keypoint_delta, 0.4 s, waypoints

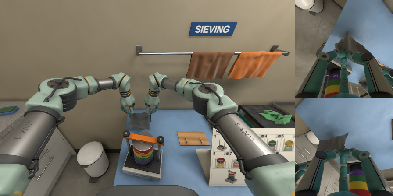R 15 501 519, -13 99 -1, 55 7 -84, 1, tips 0 -10 145, 6 3 143, -8 3 144. L -113 501 514, 8 100 1, 46 -4 89, 1, tips 0 10 144, 6 1 142, -8 -4 143. Base. Head 0 36. Camera 1479, 0 59 81, 100 0 0

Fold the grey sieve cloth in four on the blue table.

R500453500503501497498500504t500511494i488494492m514493492 L501452500497501496502500504t500491495i488503493m513507492 B500500500 E500499
